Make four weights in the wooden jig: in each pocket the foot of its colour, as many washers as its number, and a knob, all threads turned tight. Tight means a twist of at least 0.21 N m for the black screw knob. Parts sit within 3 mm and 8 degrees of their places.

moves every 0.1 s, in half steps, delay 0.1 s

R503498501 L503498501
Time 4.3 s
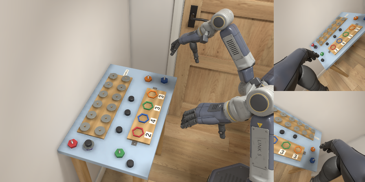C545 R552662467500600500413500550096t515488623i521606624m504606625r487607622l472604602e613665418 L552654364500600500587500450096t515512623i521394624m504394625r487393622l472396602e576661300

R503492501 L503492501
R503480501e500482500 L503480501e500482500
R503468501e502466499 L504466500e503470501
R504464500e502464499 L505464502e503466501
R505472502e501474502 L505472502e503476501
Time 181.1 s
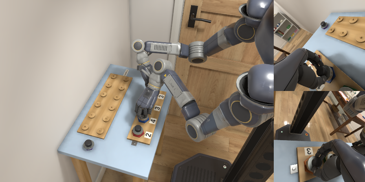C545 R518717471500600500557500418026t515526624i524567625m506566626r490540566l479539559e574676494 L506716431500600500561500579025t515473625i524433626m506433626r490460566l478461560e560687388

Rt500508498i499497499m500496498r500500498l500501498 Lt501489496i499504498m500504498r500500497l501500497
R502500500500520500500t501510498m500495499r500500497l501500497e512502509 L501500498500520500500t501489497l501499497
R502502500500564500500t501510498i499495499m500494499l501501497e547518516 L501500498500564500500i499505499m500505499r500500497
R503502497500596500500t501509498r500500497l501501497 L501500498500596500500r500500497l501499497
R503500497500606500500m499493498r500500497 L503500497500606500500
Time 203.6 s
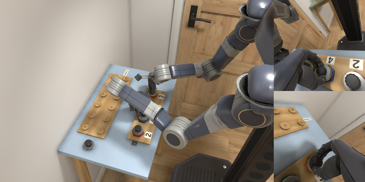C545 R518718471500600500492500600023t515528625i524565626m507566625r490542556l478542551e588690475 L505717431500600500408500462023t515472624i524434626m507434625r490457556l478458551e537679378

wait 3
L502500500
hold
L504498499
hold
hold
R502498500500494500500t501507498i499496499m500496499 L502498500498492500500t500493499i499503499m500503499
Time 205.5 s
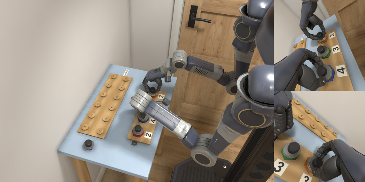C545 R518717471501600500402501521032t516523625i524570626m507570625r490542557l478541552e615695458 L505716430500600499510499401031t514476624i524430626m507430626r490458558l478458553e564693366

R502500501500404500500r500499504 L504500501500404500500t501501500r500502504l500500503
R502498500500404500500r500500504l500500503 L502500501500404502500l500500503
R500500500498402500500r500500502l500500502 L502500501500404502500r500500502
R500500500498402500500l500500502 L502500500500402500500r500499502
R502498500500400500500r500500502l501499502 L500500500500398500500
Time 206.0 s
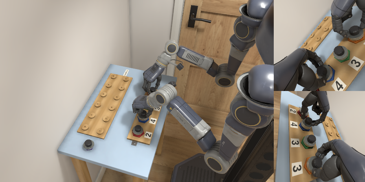C545 R518717471500600500423500436032t515523625i524570626m507570625r490541564l478540557e605693474 L506716431500600500585500447032t515477624i524430626m507430626r490461564l478460559e575695362

R502498500500396500500r500500502 L500500500500396500500
R502498500500394500500 L500498500498394500500
R501498498500394500500 L500498498498392499500e459478586
R501498498500394500500 L501498498500392498500
R501498498500400500500e418428544 L504498499500398498500
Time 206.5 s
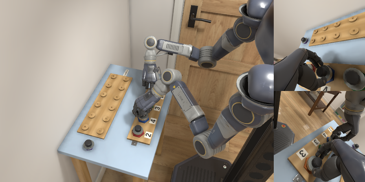C545 R518717471500600500511500401032t515523625i524570626m507570625r490541566l479539559e585682494 L505716431500600500591500541032t515477624i524430626m507430626r490460566l479461559e566692376

R501496498500436500500 L502498500498434500500
R502498500500478500500 L501498498498476500500
L503498495
hold
Rt500505499i500496499m500497500 Lt500497500i500505500m500504500
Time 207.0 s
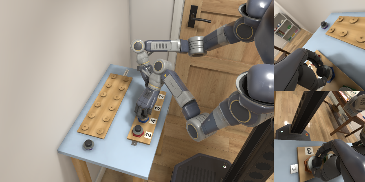C545 R518717471500600500557500418032t515523625i524570626m507570625r490541566l479539559e574672500 L506716431500600499560501580032t515477624i524430626m507430626r490460566l479461559e561687388

Rt500507499i500494499m500495500e496492509 Lt500495500i500506500m500506500
R502500500500500500500t500506500i500495500 Li500506499m500506499
Rt500499500i500496500m500496500 Lt500496500i500502499
Rt501503499i499500500m500499499 Lt500497499i499503499
Rt501508498i499498499m500497499r500500497l500501498 Lt501493498i499505499m499504498r500500498l500500499
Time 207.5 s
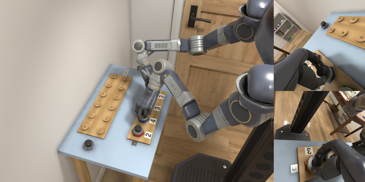C545 R518717471500600500557500418025t515526625i524566626m507566626r490541566l479539559e574671501 L506716431500600499561501580025t515474625i524434625m507434626r490460566l479461559e561687388

R502500500500506500500t501512497i499498499l501500497e499496506 L501500498502504500500t501490497i499506499m499505498r500500497l501500497
R501500498500542500500t501510498i499497499m500497499e529510512 L501502498502542500500
R503502497500582500500t501510498i499496499m499495498r500500497l501500497 L501502498500584500500r500500497
R503502497500602500500i499495499 L503502497500604500500r500500497l500500498
R501502498500608500500r499500497l500500498 L503502497500608500500t500491498l500500498
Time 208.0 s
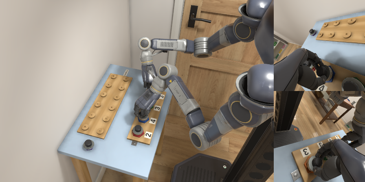C545 R518717471500600500519500402023t514528624i523566625m506566625r491541562l480539556e582675502 L505717431500600500588500548023t516473624i524435625m506435625r490460562l479460556e564690381

R499502496500608500500i500496499r499500497l500500498 L503502497500608500500i499506499r500500497l500500498
R500502498500608500500 L501502498500608500500l500499498
R501502498502604500500t503510498r500501497l500501498 L501502498502606500500r500499497l500499498
R501502498502600500500 L501502496502602500500
R501502498502598500500 L501502496500600500500l500499498
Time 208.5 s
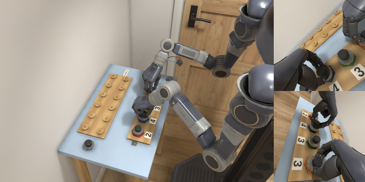C545 R518718471501600500427500432023t514528624i524566625m506566625r490541558l479540553e605691484 L506717431501600500587499451023t516473624i524434626m506435625r490460558l479459553e574695363

R501502498502598500500r500501498l500501499 L501502498500598500500t499491498i499507498r499499499
R501502498502598500500 L501502498502598500500
R501502498502596500500 L501502498502596500500
R501502498502592500500 L500500498502594500500r500499499
R501502498502588500500r500501499l500501499 L500500498500590498500
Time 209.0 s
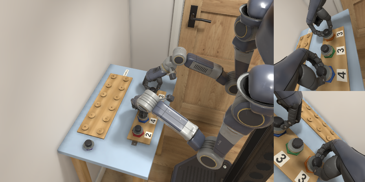C545 R518718471501600499402501517023t514528624i524566625m506566625r490542556l478541552e615695458 L506717431499600500515500401023t515473624i524435626m506435625r490459557l478459551e568694365

R501502498502584500500 L500500498500586498500
R501504498502584500500 L500500498500586500500
R501504498502588500500 L501500498500588500500
R500502498501586498500 L500500498500584498500
R500500498501570498500 L500500498500568498500
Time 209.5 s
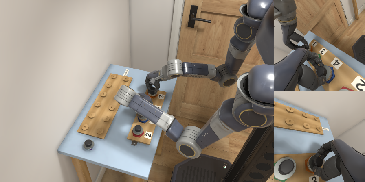C545 R518718471499600499445501584023t515528624i524566625m506566625r490543556l478542551e606694470 L506717431499600500437500422023t515473624i524435626m506435625r490458556l478459551e548687372

R500498498502554500500 L500500498500554500500
R501498498502548500500 L502500500500548500500
R500498500501548498500e451490491 L502500500500546500500
R500498500501534498500 L500500498500532500500
Re489498488 L500498498500514500500
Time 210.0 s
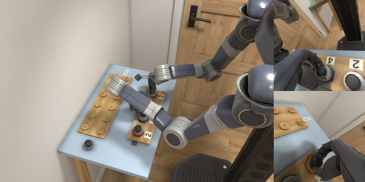C545 R518718471500600500493500600023t515528624i524566625m506566625r490543556l478542551e589690475 L505717431500600500408500462023t515473624i524435626m506435625r490458556l478459551e537680377

R502500500500502500500 L502500500
L502500500
hold
Rt501508498m501497499 Lt500492498i499506498m501504499r500499499
R501498498500494500500t500504499i500498500m500498500 L502498500500494500500t500496499i500503499m500502499
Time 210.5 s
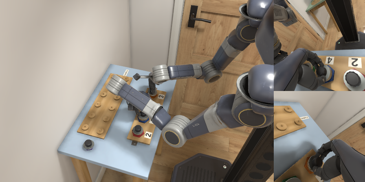C545 R518718471500600500495500600023t515528624i524566625m506566625r490543556l478542551e588690473 L505717431500600500406500465023t515473624i524435626m506435625r490458556l478459551e536678378

R501496498500486500500t500499500i500501500m500501500 L502496500500486500500t500501500i500499500m500499500r500501500
R502496500500456500500t500498500i500502500m499502500 L502496500500456500500t500502500i500498500m499498500r500501500
R502498500500420500500t500497500i500503500m500503500 L501498498500420500500t500503500i500497500m500497500
R504498499500404500500 L503498497500404502500i500497500
R506498499500404500500i500501500 L503498497500404502500t500501500
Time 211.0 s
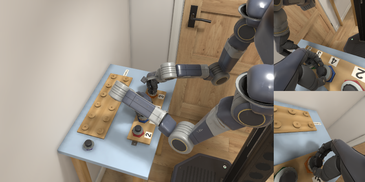C545 R518718471501600499454501589028t515525624i524569625m506569625r490543556l478542551e598693472 L505717431500600500430500428028t514475624i524432626m506432625r490458556l478459551e542684375

R504498499500408502500t500498500r500498502l500499501 L501500498500408500500i500497500m500498500r500500502l500501501
R500498500500410502500r500498506l501497503 L502500500500412500500m500499500
R500500500500410502500 L502500500500412500500r500501504l501502502
R500500500500408502500r500500503 L502500500500408500500t501500500i499500500r500501504l501502503
R502500501500406502500i500501500m500501500r500500503l500501504 L502500500500406500500l501501505
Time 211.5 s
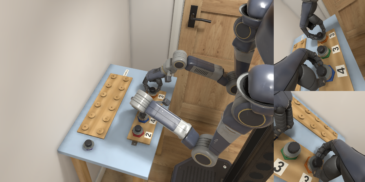C545 R518718471501600500402501522031t514523624i524569625m506569625r490540561l479539553e615694458 L505716430500600500510500401031t514476624i524429626m506430625r490459559l478460553e563693367

R502498501500404502500l500500504 L504500501500404500500
R502500500500402500500 L502500501500404500500r500500502
R500500500500402500500r500500502e452490592 L502500501500404500500r500500502l500500502
R500500500498402500500r500500502l500500502 L502500500500404500500r500500502
R502500501500402498500 L502500500500402500500r500500502l500500502
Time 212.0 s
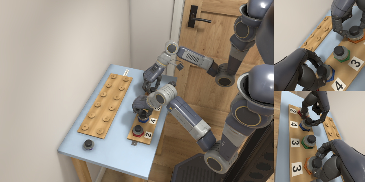C545 R518717471500600501423500436032t515523624i524570625m506570625r490540564l479539557e607694471 L506717431501600500585499447031t515476624i523429626m506430625r490459563l479461558e575695361

R503498497500398498500r500500502 L500498500500398500500r500500502
R503498497500394500500 L500498500498394500500r500500502
R502498500498394500500 L500498498498392500500e459482580
R502498500500396500500 L500498498498392500500
R501496498500394500500e413434541 L502498500500394498500
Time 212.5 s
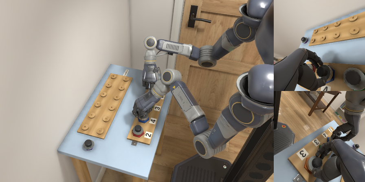C545 R518717471500600500511500401032t515523624i524570625m506570625r490540566l478539559e588683494 L505716431500600500591500541031t515476624i523429626m506430625r490460565l479461559e567692374

R501496496500414500500e429436537 L504496499500414498500
R501498498500458500500 L503496497500456500500
L503498497500488500500
R503498497
L501500498
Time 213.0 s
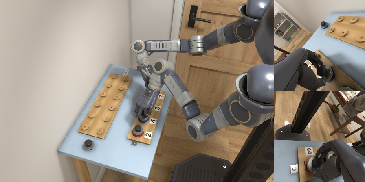C545 R518717471500600500557500418032t515523624i524570625m506570625r490540566l478539559e574672501 L506716431500600500560500580031t515476624i523429626m506430625r490460565l479461559e561687388

hold
hold
L498500499
hold
hold
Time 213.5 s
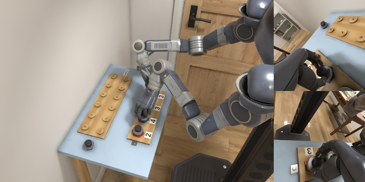C545 R518717471500600500557500418032t515523624i524570625m506570625r490540566l478539559e574672501 L505716431500600500561500579031t515476624i523429626m506430625r490460565l479461559e561687388

L501500498
hold
Rt500503500i500497500m500497500 Lt500498501i500504500m500503500
Rt500505500i500496500m500495500e497494505 Lt500496501i500505500m500505500
R502500500i500496500 Lt500496500i500505500
Rt501500500i500496500m500495500 Li500505500m500504500
Rt501502499i499500500m500499499 Lt500495498i500502499m500501499
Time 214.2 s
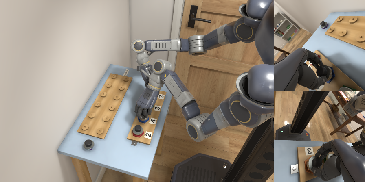C545 R518717471500600500557500418026t514526624i524566625m506566626r490540566l478539559e574671501 L505716431500600500561500579025t515474625i523434626m506434626r490460565l479461559e561687388

Rt501507498i499498499m500497498r500500498l501500499 Lt501491498i500503499m500503498r500500498l500500498
R501500498500504500500t501511497i499497499m500497498r500500497l501500497e502494508 L501500498500504500500t501489498i500503499m500504498r500500497l501500497
R501500498500540500500t501510498e531510511 L501500498500540500500
R501502498500584500500m500496499r500500497 L501502496500584500500i499504499m500505499r500500497l501499497
R503502497500604500500t501508499r500500497l500500498 L503502495500604500500t500491498r500500497
R501502498500608500500l500500498e595558465 L501502496502608500500i499504499l500500498
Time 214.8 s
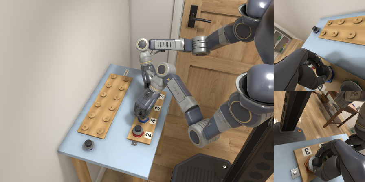C545 R518718471500600500528500404024t514528624i524566625m506566625r491540563l479539556e582675502 L505717431501600500583500556023t516472624i524435625m506434625r490460562l479461556e564690381

R499502496500608500500r500500497l500501498 L499502496502608500500r500500497l500500498
R499504496500608500500 L499502496500608502500
R500504498502604500500t502508498r499500497l500501498 L499502496500604502500t498491498r500499497l500499498
R501502498502600500500 L499502496502600500500
R501500498502600501500t502509498i500496499m500495499r500501498l500501498 L499502496502598500500
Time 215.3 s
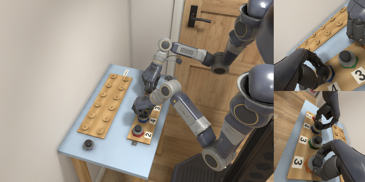C545 R518718471501600500434500425023t514528624i524566625m506566625r490540559l479540554e605690485 L506717431500600499592499460022t517472624i523435625m506435625r491459558l479460553e574694363

R500500498502598500500 L499502496502598500500r499499499l500499499
R501500498502598500500 L500502498502598500500
R501500498502596500500t501509498r499501499l500501499 L498502499502596500500
R501500498502592500500 L498500499500594500500t497491498r500499499l500499499
R501500498502588500500 L500500498500590498500
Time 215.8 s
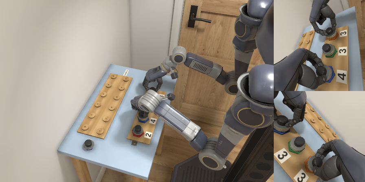C545 R518718471500600499400500509023t515528624i524565625m506566625r490541557l478541552e615694457 L505717431500600500523500403022t517472624i523435625m506435625r490458557l478459552e568694365

R501502498502584500500r500501499 L500500498500586498500
R501502498502584500500 L500500498500584498500
R501500498500586500500 L500500500500586498500
R500500500500584500500 L498500499500584498500
R500500500500570500500 L498500499500568498500
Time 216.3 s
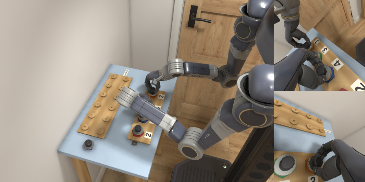C545 R518718471500600500438500578023t514528624i524565625m506566625r490542556l478542551e606694471 L505717431499600500444499417022t516472624i523435625m506435625r490457556l478458551e549687372

R501498498500556500500 L500500498500554500500
R502498500500550500500 L502500500500550500500
R500498500498548500500t502507498r500501500e453492491 L500500500500548498500
R500500500498534500500t502506499i499498500m500496499e472498478 L500500500500534498500
R501500498500514500500r500500501l501499501 L500498500500516500500
